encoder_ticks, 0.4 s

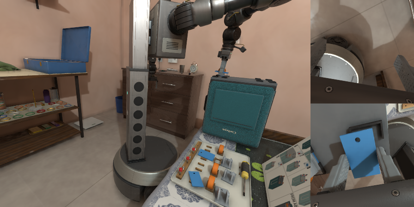R joints 110 32 -107 133 -69 8 59, 397 -184 923, -1 8 -100, -75 -66 -5, 45. L joints 57 96 -125 122 -25 -26 11, 131 525 674, 0 -1 -100, 100 4 0, 110. Torso joints 674. Base. Camera -270 -944 959, 29 91 -29, 96 -28 6
3297,2412,833,3567,1258,2137,2720,45,2697,3142,630,3441,1759,1751,2169,110,674,0,0,2048

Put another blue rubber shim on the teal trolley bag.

3291,2409,831,3576,1257,2114,2731,35,2697,3142,630,3441,1759,1751,2169,110,674,0,0,2048
